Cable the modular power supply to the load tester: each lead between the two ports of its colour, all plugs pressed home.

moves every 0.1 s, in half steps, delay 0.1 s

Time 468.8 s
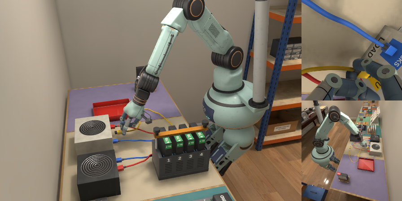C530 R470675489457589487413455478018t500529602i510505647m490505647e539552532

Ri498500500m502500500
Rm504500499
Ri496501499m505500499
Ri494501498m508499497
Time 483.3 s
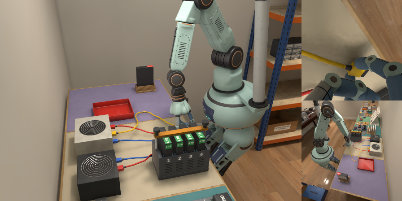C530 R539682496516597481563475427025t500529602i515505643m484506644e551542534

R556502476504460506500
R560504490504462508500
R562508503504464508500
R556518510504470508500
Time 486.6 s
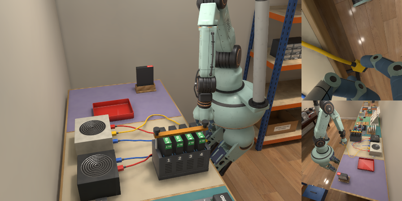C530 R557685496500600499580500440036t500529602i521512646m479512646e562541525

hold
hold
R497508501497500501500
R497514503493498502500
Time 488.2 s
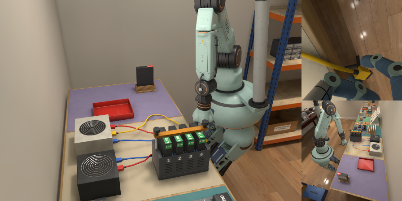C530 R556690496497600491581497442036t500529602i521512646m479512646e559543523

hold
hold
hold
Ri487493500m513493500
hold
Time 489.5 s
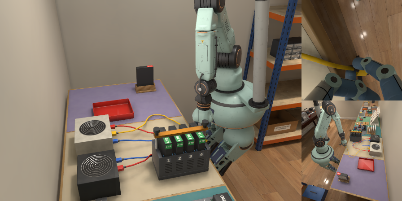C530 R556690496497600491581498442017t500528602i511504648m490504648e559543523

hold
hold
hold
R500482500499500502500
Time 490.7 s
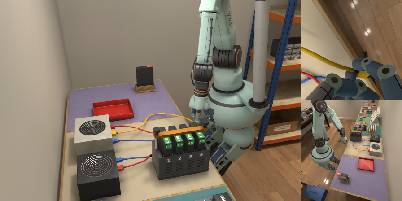C530 R550672497497600493563496422017t500529602i510504646m490504646e567533541

R469476505502550494500
R470476503502548494500
R466478501501548496500
R464480501501548496500
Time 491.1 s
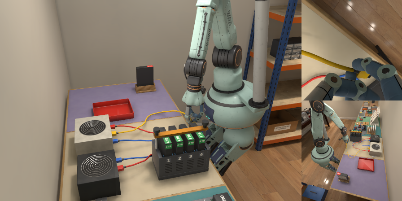C530 R544666498499600494530495405017t500529602i510504646m490504646e567532544

R460482500499550496500
R456486498501548498500
R450492498500548500500
R448496498499548502500
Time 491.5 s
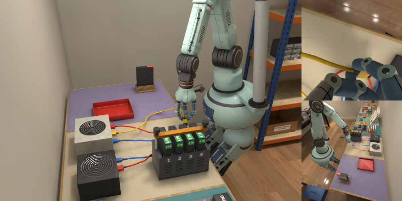C530 R535663498500600495493495400017t500528602i510504646m490504646e565532545

R451496496500548500500
R449496494500548500500
R448496491499550502500
R448496491499550502500
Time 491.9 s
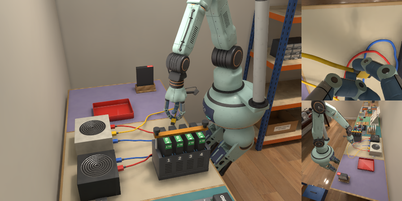C530 R523662497498600495458495410017t500529602i510504646m490504646e561534543

R447496489500548500500
R446496486500548500500
R441496481500548500500
R439496476500544500500
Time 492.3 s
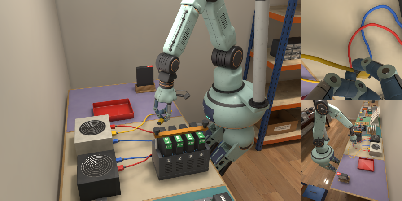C530 R511661494496600496427495431017t500529602i510504646m490504646e556538540

R436498471500540500500
R433500466500536500500
R432500463500532500500
R431498461500532500500
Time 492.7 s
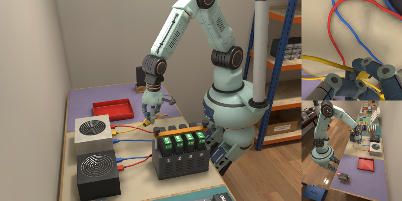C530 R497661487496600498410495456017t500529602i510504646m490504646e548544534

R431498461500532500500
R433500455500532500500
R438500446500530500500
R450498435498526499500
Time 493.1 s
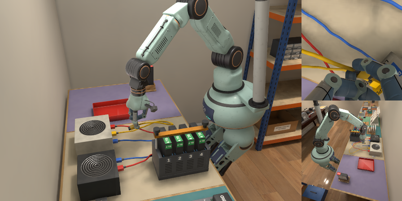C530 R482660478496600500402496479017t500529602i510504646m490504646e539555526

R465496426498520499500
R480498420500514500500
R491500419500508500500
R499502420499504502500
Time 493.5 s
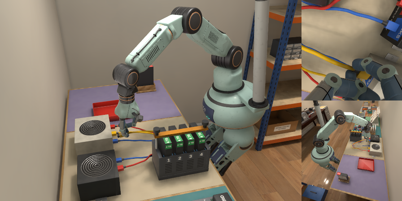C530 R476660461497600500400497492017t500528602i510504646m490504646e535567516

R509506421499500504500
R515506423499498504500
R516506425499496504500
R517508423498494506500
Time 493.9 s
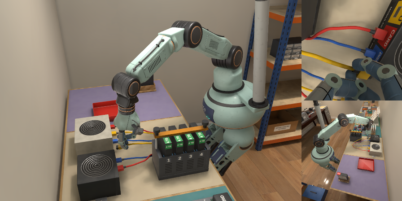C530 R478660444495600500400495492017t500529602i510504646m490504646e536577506

R517510423498494506500
R517512430498492508500
R516520438498486514500
R516528452498484518500
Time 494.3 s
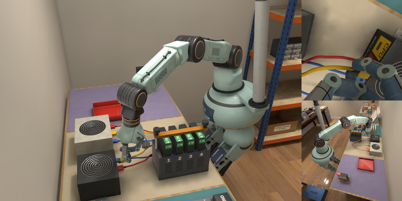C530 R481663428490599499401490487017t500529602i510504646m490504646e539588497

R512536470499488521500
R507538485499492521500
R504532495500496519500
R503520499500500513500
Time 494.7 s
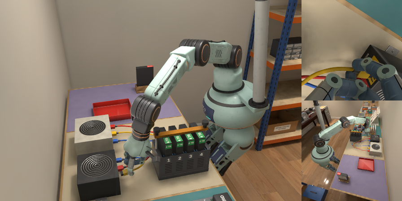C530 R483671423476597497405476478017t500529602i510504646m490504646e543586495

R502508501500500506500
hold
hold
R501504498499504502500
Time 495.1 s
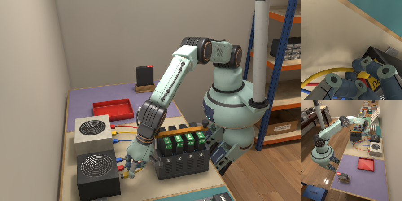C530 R483672423471596497407471478017t500529602i510504646m490504646e544585495

R499510497498506506500
R499512497498508506500
R498510499496508505500
R496506499
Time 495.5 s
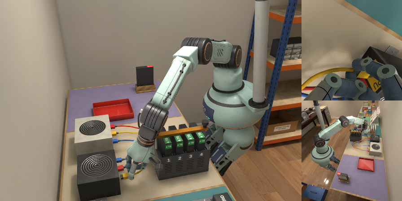C530 R482674422468595498407468483017t500528602i510504646m490504646e544586494

R498502499499502502500
hold
R500500500
hold
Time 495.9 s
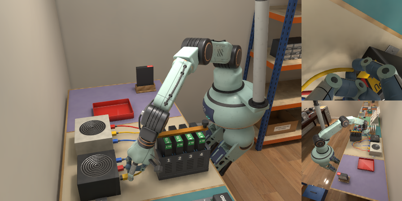C530 R482675422467594497407467485017t500529602i510504646m490504646e544586494

hold
R498500499
R494498498
R494498500
R496500501
R496500499
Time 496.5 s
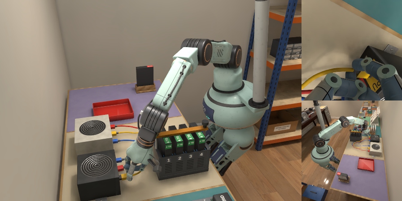C530 R481675422467594497407467485017t500528602i510504646m490504646e544587494

R496500499i498502501m503501500
R496500499i497504501m505502500
Ri496506501m507504500
Ri495507501m510504499
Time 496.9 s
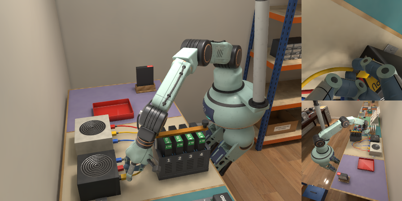C530 R481675422467594497407467485018t500529602i510503647m489504648e544587494

Ri493509500m512504497
Ri492509498m514503495
hold
R494498498
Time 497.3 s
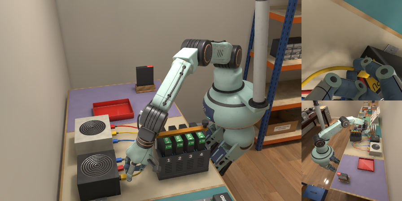C530 R481675422467594497407467485019t500529602i511505648m490506649e544587494

hold
R492496498i497499498m501498498
R490496497i494499497m502498496
R489498496i492499496m503498495
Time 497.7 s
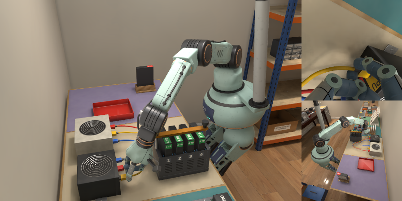C530 R481674422467594497407467485018t500529602i511504647m490504648e543587494

R490500497i490503496m505501495
Ri489507497m508504496
Ri489511499m512507498
hold
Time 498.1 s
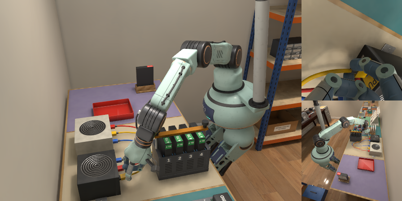C530 R480674421467594497407467485017t500529602i508501645m487502645e543588494

R494500500
hold
hold
R490502499i500505500m507503500
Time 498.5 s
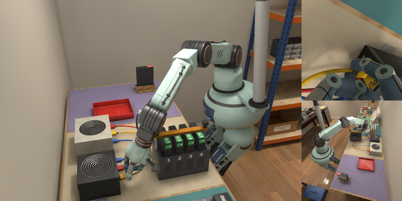C530 R480674421467594497407467485017t500528602i508502646m488503646e543588494

Ri500508500m510504500
R488504498i500511500m513506500
R488504498i498514501m515509499
R486502498i494516500m515513497
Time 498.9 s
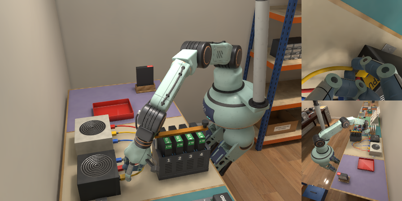C530 R480674421467594498407467485017t500529602i512502646m491502648e543589493

R484500497i490518500m513515495
hold
hold
Ri493501499m499504499
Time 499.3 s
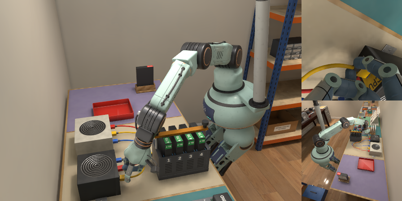C530 R480674421467594498407467484017t500529602i512505647m492503647e543590493

R484500499i490501498m499506498
Ri488502498m500508498
Ri487508499m503513500
Ri490514500m509517500
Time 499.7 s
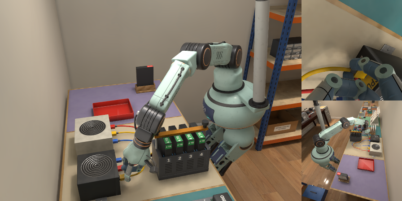C530 R479674421467594497407467485017t500529602i507499645m486501645e543590493

Ri493520500m514517501
hold
R484502499
R482502498i503502499m509499497
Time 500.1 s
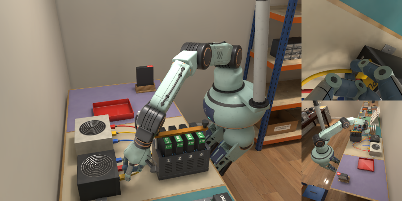C530 R479675421467594498407467485018t500529602i508505647m488506648e543590493

R482500498m511498495
R480502498i502504498m513499494
R485502495i500510499m514503494
Ri497517501m515509495
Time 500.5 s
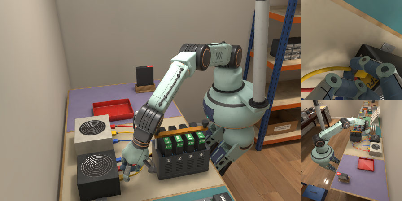C530 R477675421467594498407467485017t500528602i511498644m490499645e542592493

R489500494i496522504m516514496
hold
hold
Ri497508504m503507501
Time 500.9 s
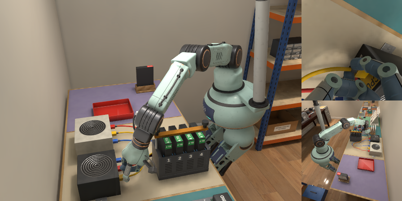C530 R478675421467594498407467484017t500529602i510501645m490502646e542592493

Ri495511504m505509501
R482500496i493514503m507512500
R484502499i495521504m511517499
R484504499i498524503m513517498
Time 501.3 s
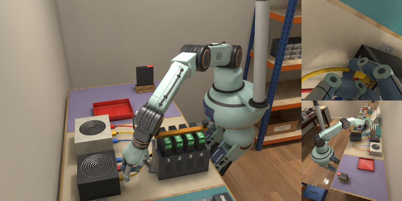C530 R478674421467594497407467484017t500529602i507499646m487500647e542592493

Ri501526503m514516497
R487502500
R493502502
R496500501
